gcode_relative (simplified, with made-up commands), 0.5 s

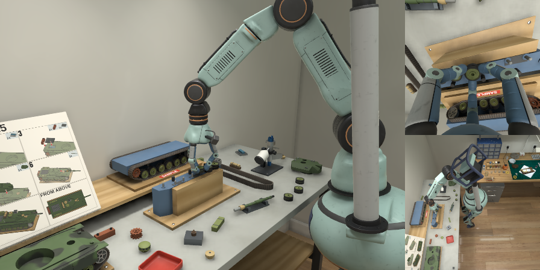R 408 150 125, -2 -1 -100, 80 60 -2, 25, tips 0 -20 145, 18 10 145, -18 10 145. Base. Camera -151 973 530, 53 -80 -28, -83 -55 0

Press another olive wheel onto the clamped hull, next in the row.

G91 G1 X-0.6 Y0.0 Z-4.1 A0.0 B0.0 C0.0 S22.8
M100 (thumb) 0.0 15.1 -13.5
M100 (index) -16.5 -9.3 -20.6
M100 (middle) 16.7 -9.5 -20.5
